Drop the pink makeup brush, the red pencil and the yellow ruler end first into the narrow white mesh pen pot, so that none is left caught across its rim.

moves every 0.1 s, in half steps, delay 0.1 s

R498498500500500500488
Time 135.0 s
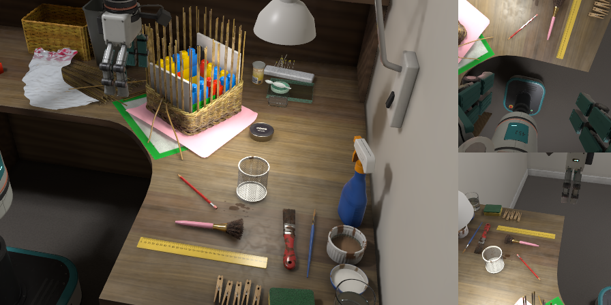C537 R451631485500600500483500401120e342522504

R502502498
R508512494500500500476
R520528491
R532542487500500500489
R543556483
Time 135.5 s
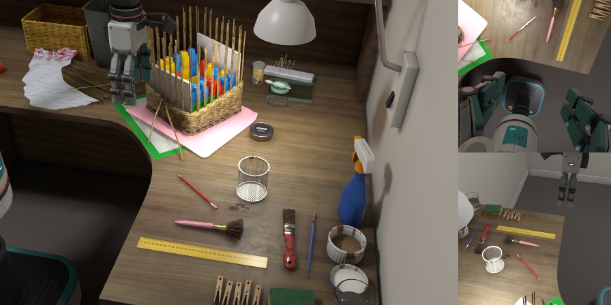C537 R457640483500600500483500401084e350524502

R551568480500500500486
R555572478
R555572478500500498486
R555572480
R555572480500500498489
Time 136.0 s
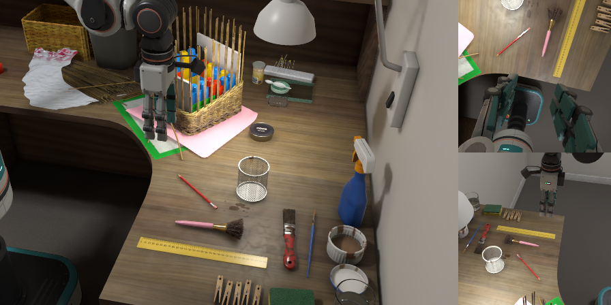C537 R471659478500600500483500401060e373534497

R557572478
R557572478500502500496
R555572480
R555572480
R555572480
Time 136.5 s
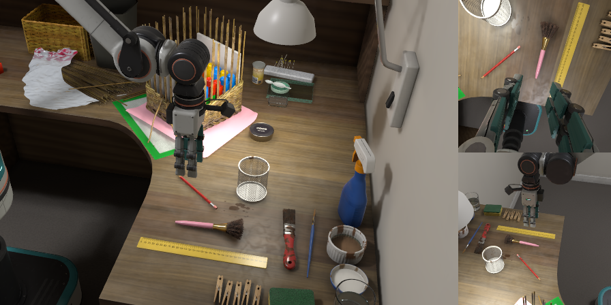C537 R489682471499600500482500402047e394550492

R555572478
R553572480
R547572481
R534568487
R520558491
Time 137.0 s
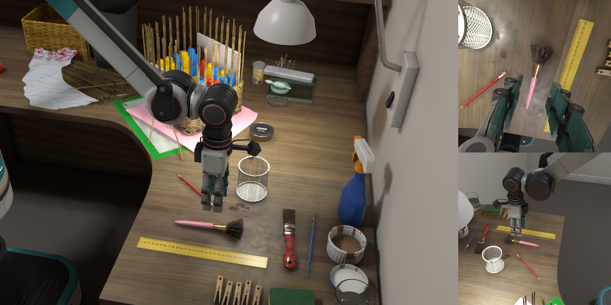C537 R502703466499600500482500402047e409570487

R510542496
R502528498
R498514500
hold
hold
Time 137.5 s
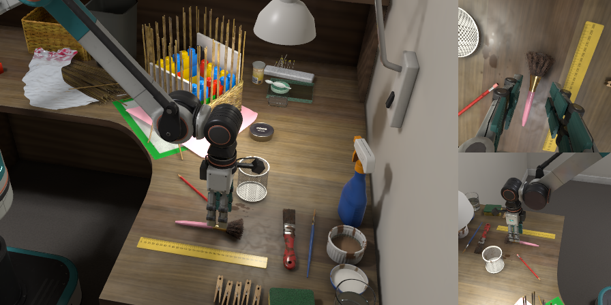C537 R503709466500600500482500402047e413576487

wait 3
R498494500
hold
hold
R498498500
R498502500
R498510498
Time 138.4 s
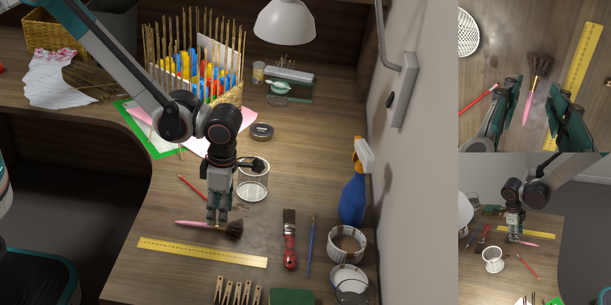C537 R503709466500600500482500402047e413576487

R498520498
R498526500
R500528500
R500528500
R498520500
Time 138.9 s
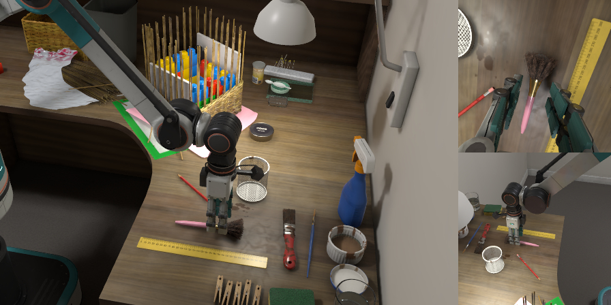C537 R503716466500600500482500402047e415581486

R498512500
hold
hold
R498498500500500500467
hold
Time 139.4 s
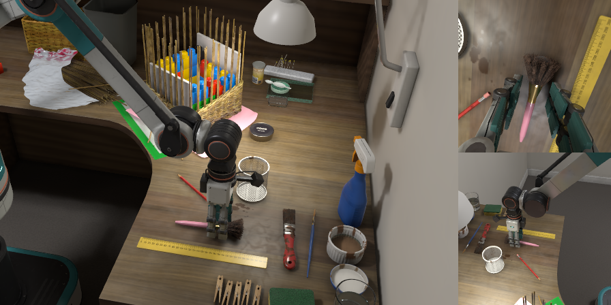C537 R503719466500600500482500402045e416583486

hold
R498496500
hold
hold
R498496500500500500491
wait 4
R500486500500500498500
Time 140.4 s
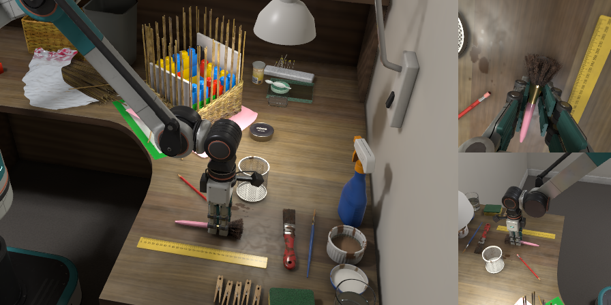C537 R503719466500600500482500402022e416582486

R500472502500500496500
R504452508498502490500
R512436514497504484500
R515424523493504478500
R521420529491504472500
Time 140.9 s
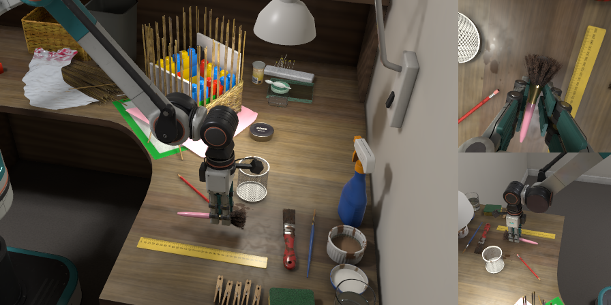C537 R505707468509600498480500402022e410570489

R523420535491504468500
R525424535491506466500
R525430533491506464500
R525436533491506466500
R525442535493506466500
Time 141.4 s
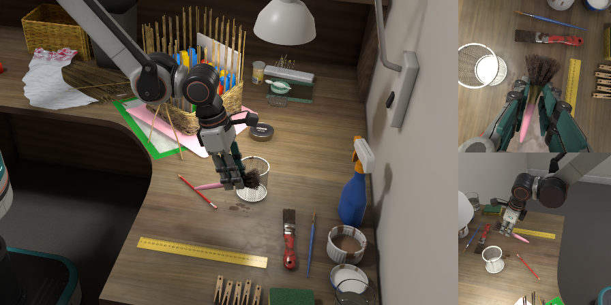C537 R512687478538592488475498403022e399554498

R527448533491504464500
R525452533491504464500
R525456533491506466500
R525462533491506466500
R525468533491506466500
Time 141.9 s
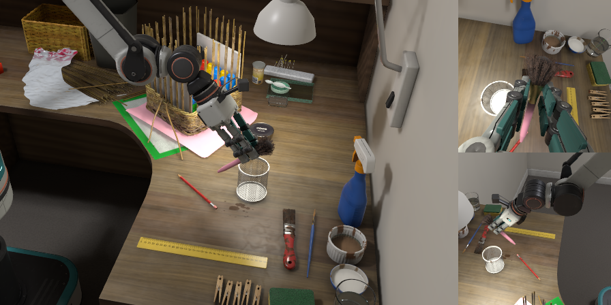C537 R520674487565573478469498405022e396550505

R523474533491506466500
R523478533491506466500
R521484529491504470500
R517488525493504474500
R509490516497504482500
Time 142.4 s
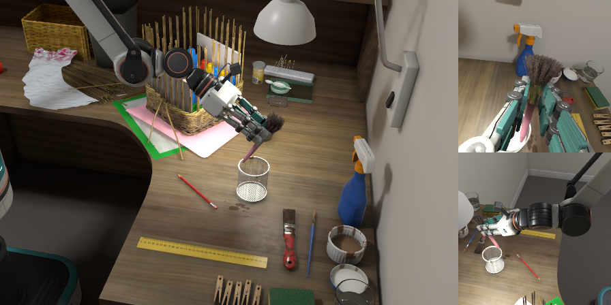C537 R527668496582548469464501407021e401556512

R504494510496502488500
R502496504498500494500
hold
hold
hold
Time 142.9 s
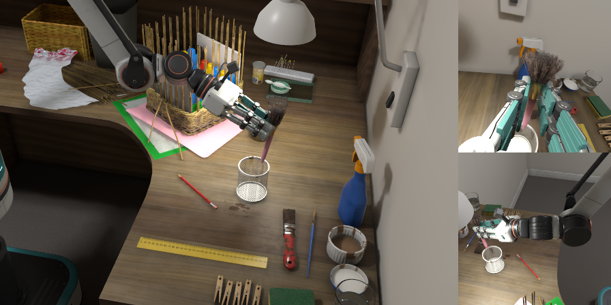C537 R528668499585541467463502407021e402557513

hold
hold
R496496496
hold
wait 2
R494494502502502504500
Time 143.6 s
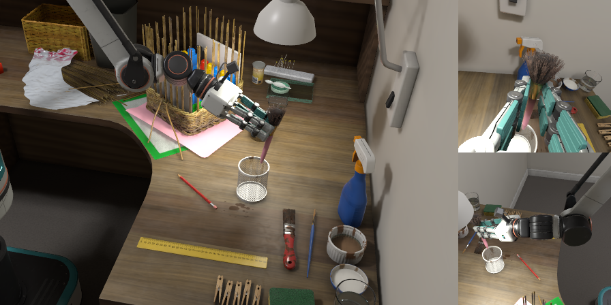C537 R528668498585541467463502407021e402557513

R488490504504502508500
R486498506504502510500
R486510504506502512500
R490530504506502512500
R492546502504502510500
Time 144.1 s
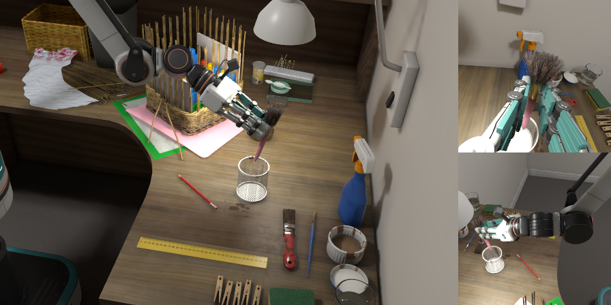C537 R526669500580549467461502408021e401556514

R494560500504500508500
R496564500504500508500
R498558498504500506500
R498550500504500504500
R498534498502500504500
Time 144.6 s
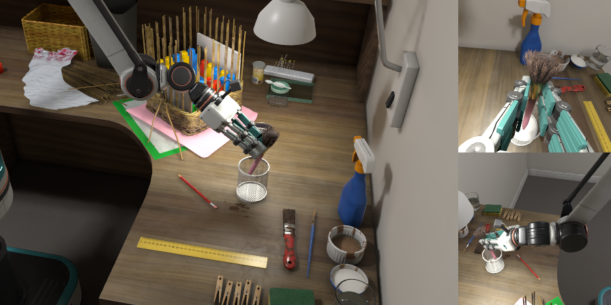C537 R525686500577556468461502408021e408565514

R498520498500500504521
hold
R498500500
hold
hold
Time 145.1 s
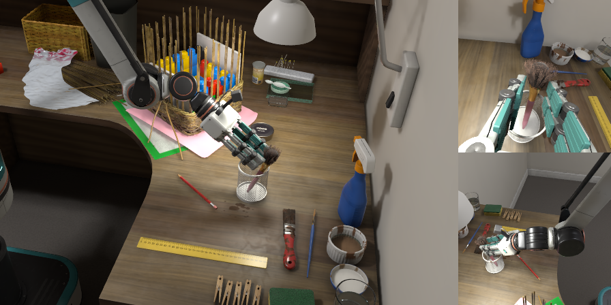C537 R525691500576557469461501408042e410568514

R498496498
hold
hold
R488490502
R478484505502500500497
R466478509502502502500
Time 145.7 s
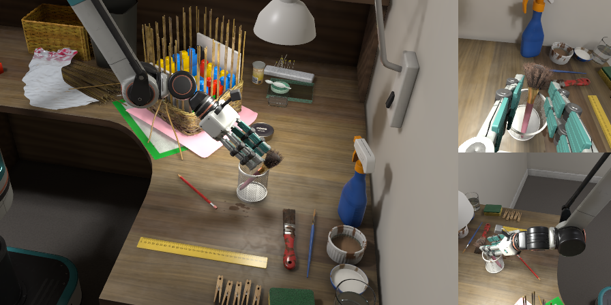C537 R522689501575558469461502408042e409566515

R460474509504504506495
R458478505508506510500
R460486497511508516500
R466496491515510521500
R472504485517512525495
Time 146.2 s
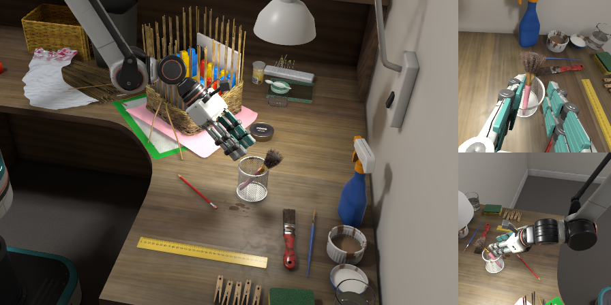C537 R512686501564571470453505412034e401556514

R477510481519514527500
R477512483519514527500
R475514483517514525497
R475516481517514525495
R475520483519514525500
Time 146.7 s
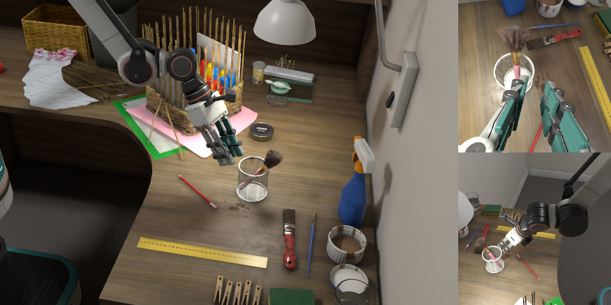C537 R506690497543587476442506419027e400555510

R477524483519514527500
R477526483517512527500
R475528483517512527500
R475532483519514525500
R477534483519514525500
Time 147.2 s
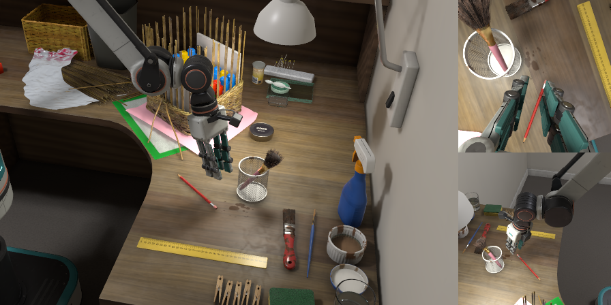C537 R500699493517598489430504428027e405560504

R478540485515512523500
R480546487513510520500
R484546489510508514500
R490542494506504508500
R494532496
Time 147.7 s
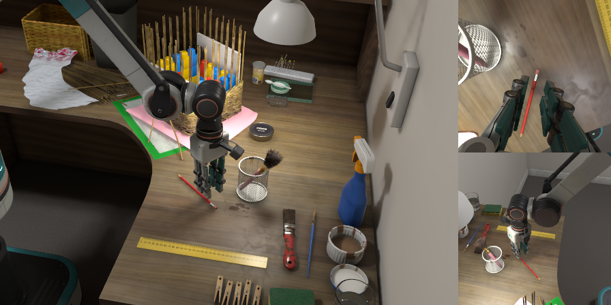C537 R495713490501600500424500435027e412571499

R498522498
R498510500
hold
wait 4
R500496500
hold
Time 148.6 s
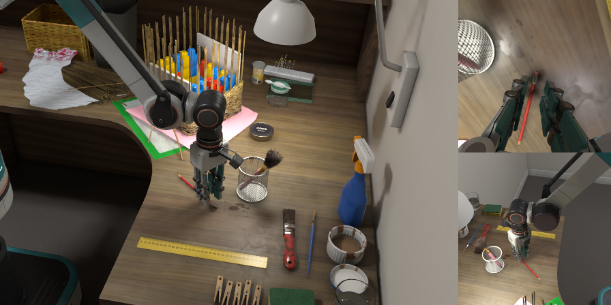C537 R495715490501600499424500435027e413573498

hold
hold
R498500498
R498504498
R498506498
R498506500
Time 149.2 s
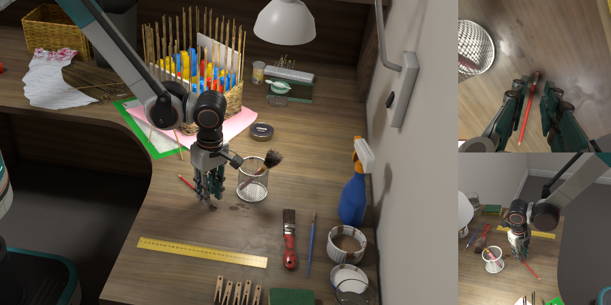C537 R496716490501600499424500435027e414574498

R498506500
R498506500
R498506498
R498508498
R498508498
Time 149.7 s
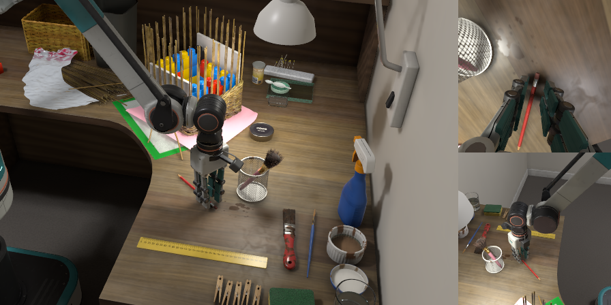C537 R495719490501600499424500435027e415576498

R498506500
R498506500
R498506500
R498498498
hold
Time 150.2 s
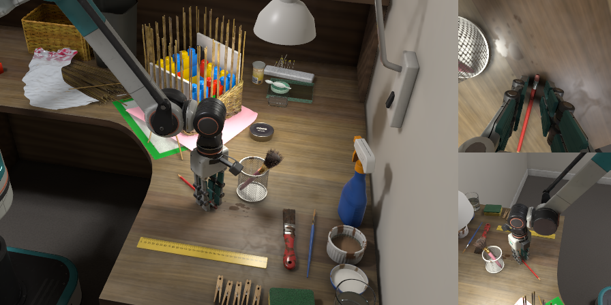C537 R495721490500600500424500435027e415577498

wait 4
R498500500500500500490
R498500500500500500490
R498500498500500500490
R498500498500500500478
hold
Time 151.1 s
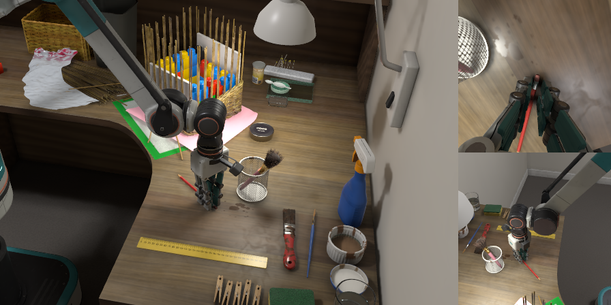C537 R495721490500600500424500435014e416578498

hold
hold
hold
hold
R500486500
R500472500498500498500
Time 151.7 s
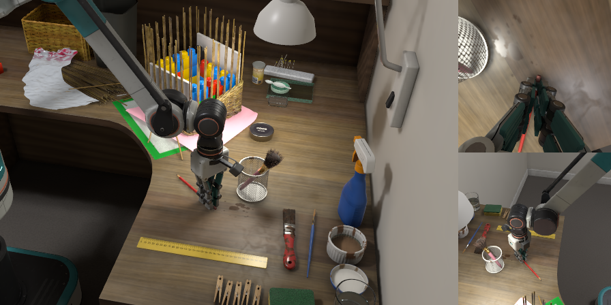C537 R496720490500600500424500435007e415577498

R504454502496498492500
R510438504492496486500
R516426507487494482500
R522420511483492477500
R526420511481490473500
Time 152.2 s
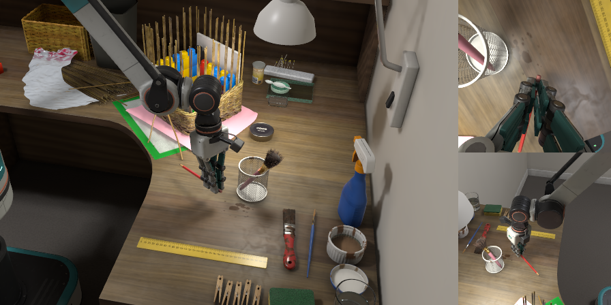C537 R499703492514599490427503431007e407563503

R526422511481490471500
R526428511481490469500
R526434511481490469500
R526438511479490471500
R526440511479490471500
